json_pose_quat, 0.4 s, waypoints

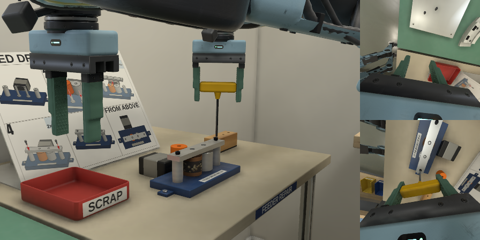R 469 -55 173, 1 0 -100, 89 46 0, 79. L 439 390 181, 1 0 -100, 100 -6 1, 50. Base. Camera 55 748 289, 53 -83 -19, -84 -54 0
{"right": {"position": [0.469, -0.055, 0.173], "rotation": [0.003, 0.520, 0.854, 0.001], "gripper": 0.079}, "left": {"position": [0.439, 0.390, 0.181], "rotation": [0.005, 0.728, 0.685, 0.003], "gripper": 0.050}, "base": [0.000, 0.000, 0.000]}

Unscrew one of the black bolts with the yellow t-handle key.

{"right": {"position": [0.471, -0.054, 0.173], "rotation": [0.000, 0.839, 0.544, 0.002], "gripper": 0.069}}
